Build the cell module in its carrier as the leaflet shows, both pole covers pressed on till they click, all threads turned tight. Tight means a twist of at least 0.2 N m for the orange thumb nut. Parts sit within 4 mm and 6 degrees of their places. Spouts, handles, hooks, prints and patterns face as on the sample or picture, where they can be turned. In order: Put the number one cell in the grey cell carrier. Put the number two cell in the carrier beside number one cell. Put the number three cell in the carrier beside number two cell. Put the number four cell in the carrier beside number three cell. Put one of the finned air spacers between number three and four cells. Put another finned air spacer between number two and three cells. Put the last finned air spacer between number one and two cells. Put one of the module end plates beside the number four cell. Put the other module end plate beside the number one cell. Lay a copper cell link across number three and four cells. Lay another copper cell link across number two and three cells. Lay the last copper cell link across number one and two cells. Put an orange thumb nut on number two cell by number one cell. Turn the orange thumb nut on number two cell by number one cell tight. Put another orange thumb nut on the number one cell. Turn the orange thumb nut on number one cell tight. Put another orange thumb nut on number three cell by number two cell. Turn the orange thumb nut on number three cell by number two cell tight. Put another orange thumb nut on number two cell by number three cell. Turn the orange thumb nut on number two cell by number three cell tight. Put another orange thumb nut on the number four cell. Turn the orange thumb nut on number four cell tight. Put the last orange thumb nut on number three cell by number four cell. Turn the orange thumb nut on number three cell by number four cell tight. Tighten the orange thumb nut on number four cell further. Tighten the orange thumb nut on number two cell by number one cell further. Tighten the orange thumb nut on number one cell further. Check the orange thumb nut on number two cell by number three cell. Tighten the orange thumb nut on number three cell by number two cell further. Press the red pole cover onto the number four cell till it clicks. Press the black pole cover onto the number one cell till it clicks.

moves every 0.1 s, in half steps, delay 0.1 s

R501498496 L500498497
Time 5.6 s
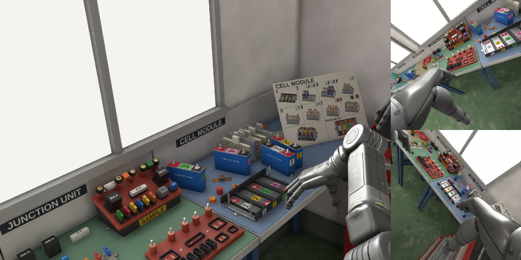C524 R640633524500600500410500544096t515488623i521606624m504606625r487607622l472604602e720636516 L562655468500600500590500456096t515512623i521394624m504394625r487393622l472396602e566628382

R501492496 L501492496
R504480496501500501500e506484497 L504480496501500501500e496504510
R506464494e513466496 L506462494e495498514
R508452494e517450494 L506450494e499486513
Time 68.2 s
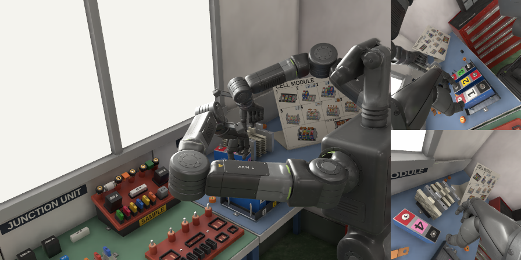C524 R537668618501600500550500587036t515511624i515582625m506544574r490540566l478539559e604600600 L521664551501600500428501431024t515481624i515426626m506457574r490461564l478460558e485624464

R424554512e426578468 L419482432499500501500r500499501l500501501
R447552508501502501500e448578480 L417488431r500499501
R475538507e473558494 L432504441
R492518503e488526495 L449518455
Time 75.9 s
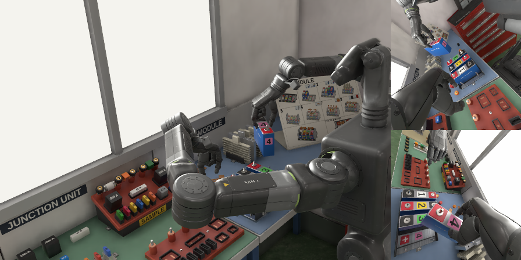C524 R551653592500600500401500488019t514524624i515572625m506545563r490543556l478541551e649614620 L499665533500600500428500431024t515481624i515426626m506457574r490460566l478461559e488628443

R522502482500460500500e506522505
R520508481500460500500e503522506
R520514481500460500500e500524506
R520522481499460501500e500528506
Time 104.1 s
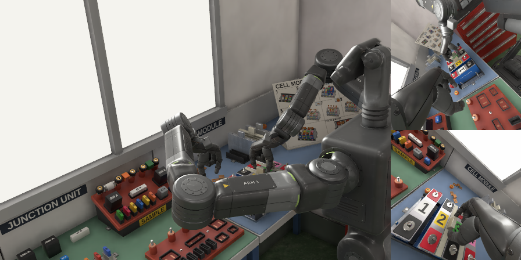C524 R544684570498600498430500572023t514520624i515573625m507545571r490541563l479540557e611608609 L499665533500600500428500431024t515481624i515426626m506457574r490460566l478461559e488629443

Rr500500502
Rm500500501
R503494500r500499501l500500501
R503474500r500499501
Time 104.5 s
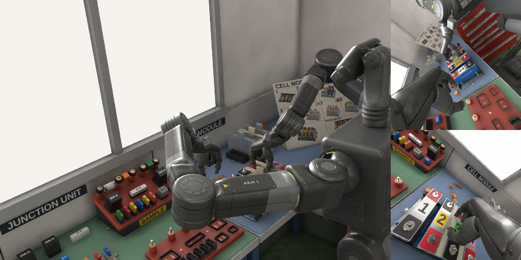C524 R544684570498600498430500572023t515520624i515574625m506544574r490541565l478540558e611608609 L499665533500600500428500431024t515481624i515426626m506457574r490460566l478461559e488629443

R502450507e520470496
R503436535e546466506
R505438566e567474518
R509454594
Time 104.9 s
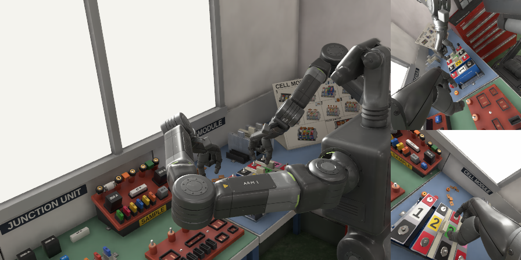C524 R544675574498600499431500572023t515520624i515574625m506544574r490540566l478540559e616603609 L499665533500600500428501431024t515481624i515426626m506457574r490460566l478461559e488629443

R508468607
R509482613501500499500
R507488614
R507494611e552518517
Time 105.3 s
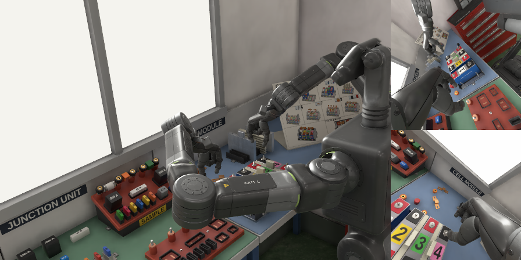C524 R545669595499600498430500572023t515520624i515574625m506544574r490540566l478540559e631604615 L499665533500600500428500431024t515481624i515426626m506457574r490460566l478461559e488629444

R507496611
R509498613
R509502613501500499500
R509506613
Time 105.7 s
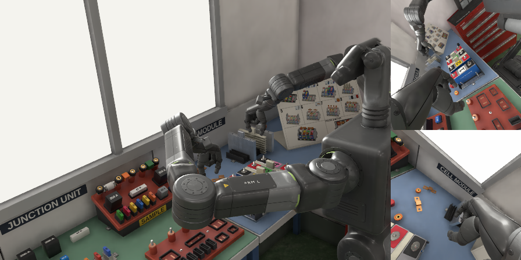C524 R546669618499600498430500572023t515520624i515574625m506544574r490540566l478540559e640608618 L499665533500600500428500431024t515481624i515426626m506457574r490460566l478461559e488629443

R509508613e517520508
R507510611e510520507
R507514611e502524507
R509520610503500500500e493528507
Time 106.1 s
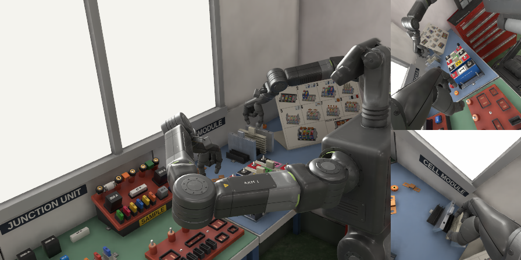C524 R547671641500600499430501572023t515520624i515574625m506544574r490540566l478540559e644613620 L499665533500600500428500431024t515481624i515426626m506457574r490460566l478461559e488629443

R508526604e489528506
R506532583
R504534558
R501522528
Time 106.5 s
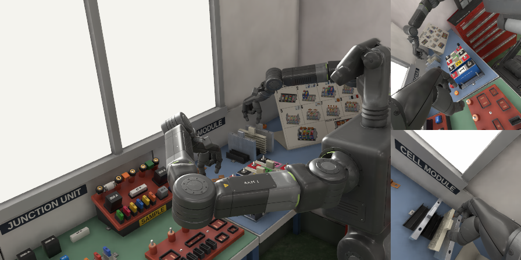C524 R549677660500600499430501572023t515520624i515574625m506544574r490540566l478540559e642619621 L499665533500600500428500431024t515481624i515426626m506457574r490460566l478461559e488629443

hold
R501496499
hold
hold
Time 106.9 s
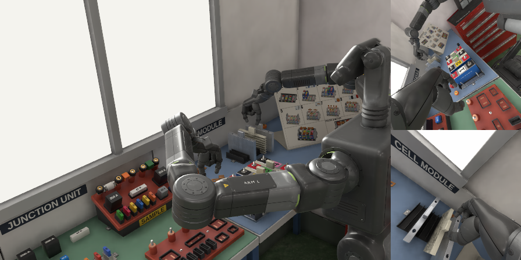C524 R549679663500600500430500572023t515520624i515574625m506544574r490540566l478540559e641621621 L499665533500600500428500431024t515481624i515426626m506457574r490460566l478461559e488629443

R501516499500502500500t501497500i500503500
R501534499
R503542497t500498500i500502500
R501534499
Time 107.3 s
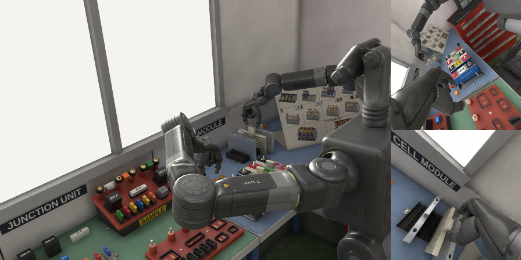C524 R549684663500600500431500572027t515518624i515576625m506544574r490540566l478540559e640622622 L499665533500600500428500431024t515481624i515426626m506457574r490460566l478461559e488629443

R503520500
hold
hold
hold
Rt500503500i500498500
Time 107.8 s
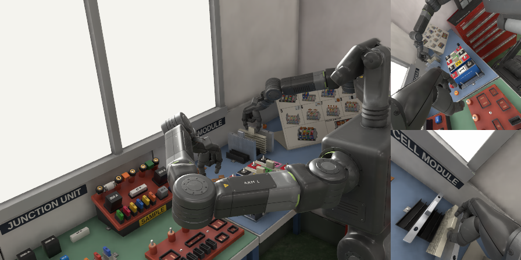C524 R549688663500600500431500572027t515518624i515576625m506544574r490540566l478540559e640625622 L499665533500600500428500431024t515481624i515426626m506457574r490460566l478461559e488629443

Rt500509500i500492500
Rt500511500i500488500
Rt500504499i500496499
Rt501507498i501494498m500500497r500500498l501500498
Rt501510497i501491497r500500497
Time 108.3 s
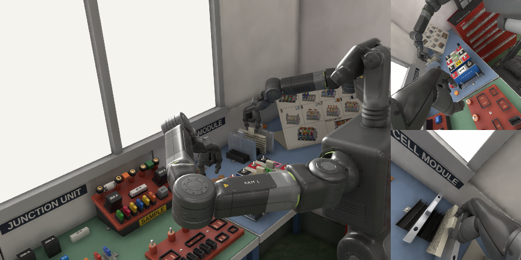C524 R549688663500600500431500572017t515525625i515569625m506544574r490540566l478540559e640625622 L499665533500600500428500431024t515481624i515426626m506457574r490460566l478461559e488629443

Ri501491498m500500497r500500497l501501497
Rm500500497r500500497
Ri501491498m500500497r500500497l500500498
Rm500500497r500500497l500500498
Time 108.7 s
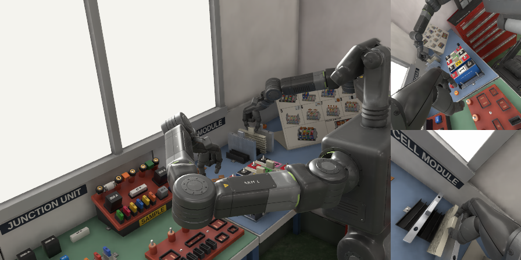C524 R549688663500600500431500572015t515526624i515569625m507544570r490540562l479540556e640625622 L499665533500600500428500431024t515481624i515426626m506457574r490460566l478461559e488629443

Rm500500497r500500497l500500498
hold
R501482499m500500497r500501498l500501498
R501458499
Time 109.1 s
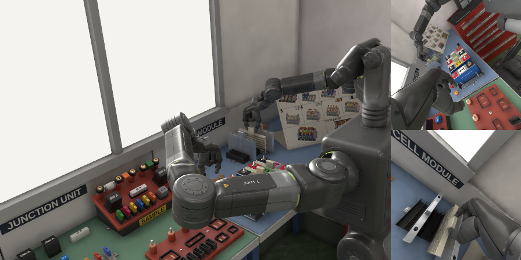C524 R549688663500600500431500572015t515526624i515569625m507544566r490540559l479540554e640625622 L499665533500600500428500431024t515481624i515426626m506457574r490460566l478461559e488629443

R501426496e503466494
R501404490m500501498r500501498l500501498e502456491
R497390479e502450489
R495392461e506454487
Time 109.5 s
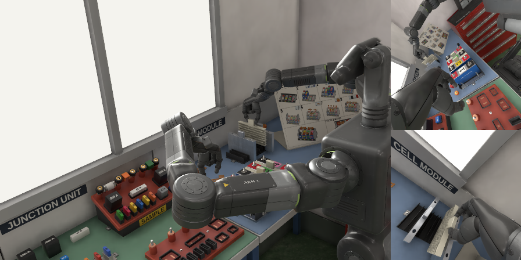C524 R549675662500600500431500572015t515526624i515569625m507544564r490541557l478542552e641619621 L499665533500600500428500431024t515481624i515426626m506457574r490460566l478461559e488629443

R493396439r499502499e505450486
R492414420e503452484
R488430406e498458485
R485444395e493460483
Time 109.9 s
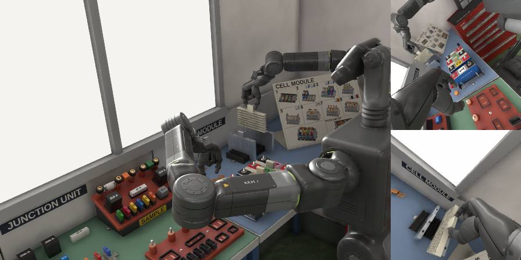C524 R547656651500600500431500572015t515526624i515569625m507545563r490543555l478542550e642609618 L499665533500600500428500431024t515481624i515426626m506457574r490460566l478461559e488629443

R484460389e489462482
R484470383e486464482
R485480382e481468483
R485488382e472468480
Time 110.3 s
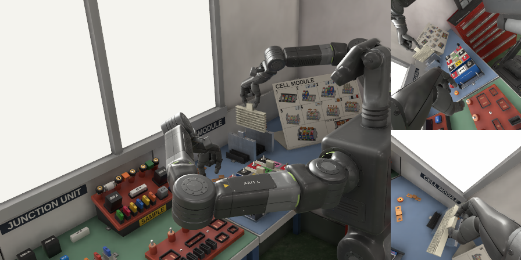C524 R544647629500600500431500572015t515526624i515569625m507545563r490543555l478542550e641601615 L499665533500600500428500431024t515481624i515426626m506457574r490460566l478461559e488629443

R485496382497500500500e466468478
R484500380
R485506382
R485510382
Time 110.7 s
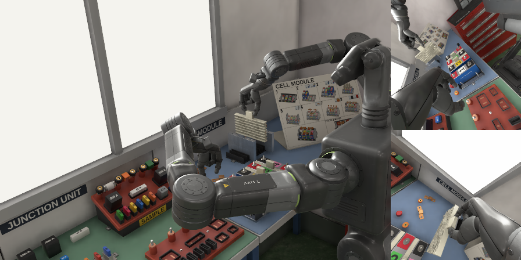C524 R540646606500600499431500572015t515526624i515569625m507545563r490543555l478542550e634595611 L499665533500600500428500431024t515481624i515426626m506457574r490460566l478461559e488629443

R485514385e444474466
R484520383e437474459
R485526385499500501500e433480458
R488534387e430488456
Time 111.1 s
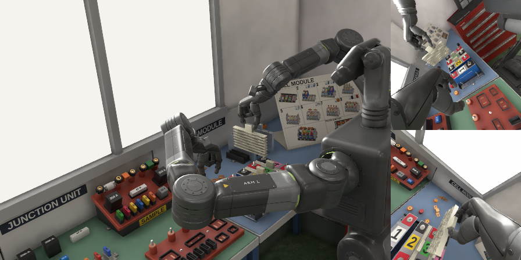C524 R536650582500600499431500572015t515526624i515569625m507545563r490543555l478542550e623590604 L499665533500600500428500431024t515481624i515426626m506457574r490460566l478461559e488629444

R489540404e434494460
R493544427t499509498
R495534455
R502522480
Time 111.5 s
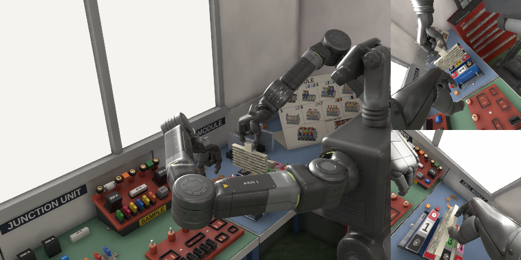C524 R533658562499600499431500572015t515526624i515569625m507545563r490543555l478542550e609588596 L499665533500600500428500431024t515481624i515426626m506457574r490460566l478461559e488628444

R503510497
R504504501
R503504500
R503504500
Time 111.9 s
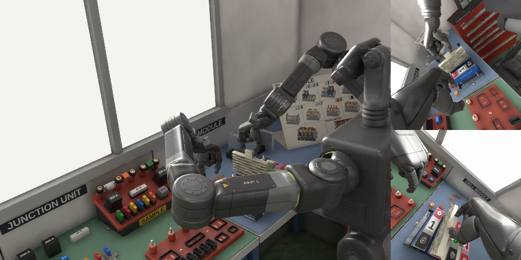C524 R533661560499600499431500572015t514526624i515569625m507545563r490543555l478542550e607590595 L499665533500600500428500431024t515481624i515426626m506457574r490460566l478461559e488628444

R503504500
hold
Rt502509498
hold
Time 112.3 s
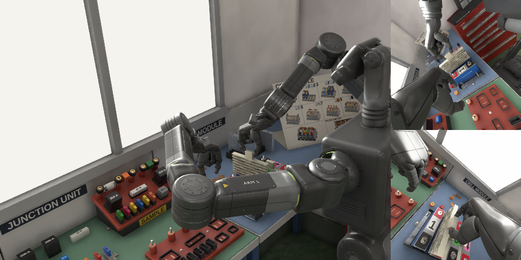C524 R533662560499600499431500572015t514526624i515569625m507545563r490543555l478542550e606590595 L499665533500600500428500431024t515481624i515426626m506457574r490460566l478461559e488628444

hold
R501504499500502500500
R498510496500506500500
R501514496
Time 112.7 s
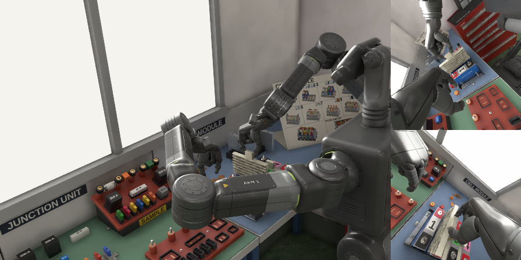C524 R533663560499600499431500573015t515526624i515569625m507545563r490543555l478542550e606590595 L499665533500600500428500431024t515481624i515426626m506457574r490460566l478461559e488628444

R503512497
R504508498
hold
hold
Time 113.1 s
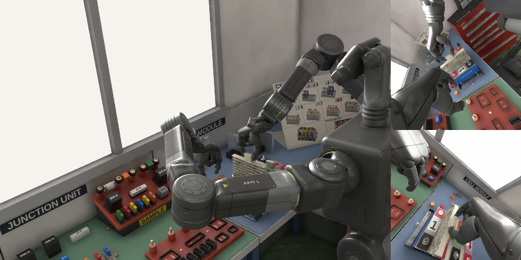C524 R533665559499600499433500574015t515527623i515569625m507545563r490543555l478542550e604591594 L499665533500600500428500431024t515481624i515426626m506457574r490460566l478461559e488628444

R504504498
hold
R504498498
R504486498
R504480498
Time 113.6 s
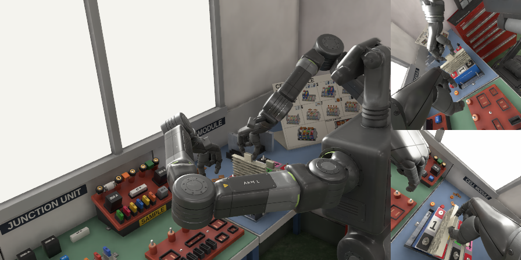C524 R533665559499600499433500574015t515527623i515569625m507545563r490543555l478542550e604591594 L499665533500600500428500431024t515481624i515426626m506457574r490460566l478461559e488628444

hold
hold
hold
R503504500501496501500
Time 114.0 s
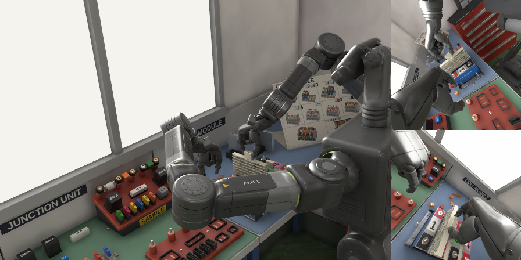C524 R533663559499600499433500574015t515527623i515569625m507545563r490543555l478542550e605590594 L499665533500600500428500431024t515481624i515426626m506457574r490460566l478461559e488628444

R504510498501494501500
R506514500
R504512501
Re497498494
